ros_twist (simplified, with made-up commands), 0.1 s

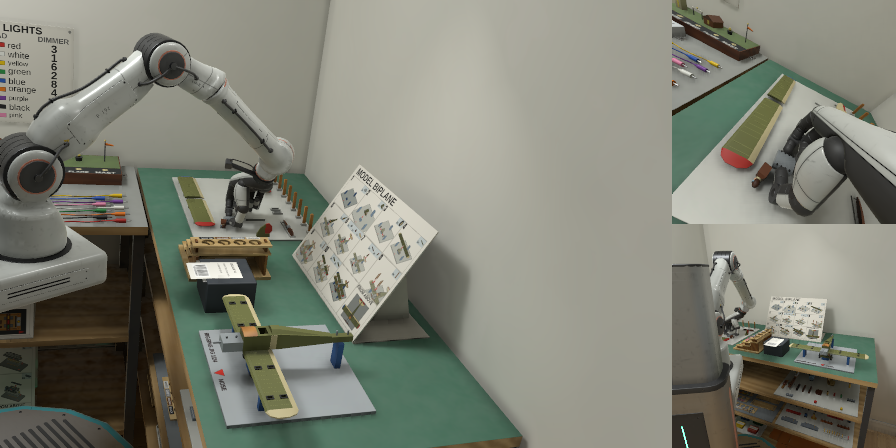R 667 30 5, -17 9 -98, 50 86 -1, 14, tips 24 40 154, 25 90 156, 9 62 99, -14 57 88, -30 56 79. Base. Camera -599 -1291 793, 74 56 -38, 64 -75 16

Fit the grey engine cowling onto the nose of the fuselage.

twist: {linear: {x: 0.000, y: 0.000, z: 0.000}, angular: {x: 0.00, y: 0.00, z: 0.00}}
gripper: {position: 0.000}
thumb: {thumb_x: 0.000, thumb_y: 0.011, thumb_z: 0.002}
index: {index_x: 0.008, index_y: -0.010, index_z: -0.004}
middle: {middle_x: 0.000, middle_y: 0.001, middle_z: -0.020}
ring: {ring_x: 0.001, ring_y: 0.010, ring_z: -0.015}
little: {little_x: -0.007, little_y: 0.009, little_z: -0.014}
cmd_vel: {linear: {x: 0.000, y: 0.000}, angular: {z: 0.00}}
